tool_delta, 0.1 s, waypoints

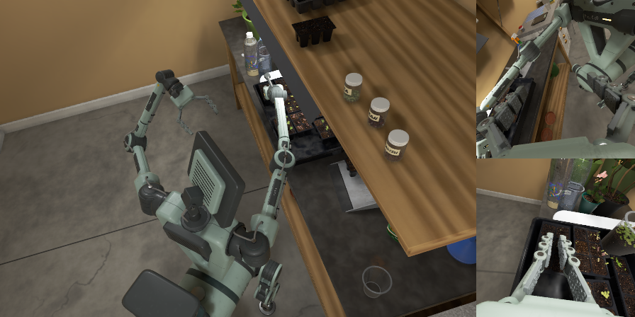R 4 1163 1367, -15 53 84, 98 0 18, 13. L -252 981 979, 58 54 -61, -80 25 -54, 116. Camera 1301, -10 77 63, 99 12 0

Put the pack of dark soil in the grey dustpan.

R491499505501500499500 L500500499
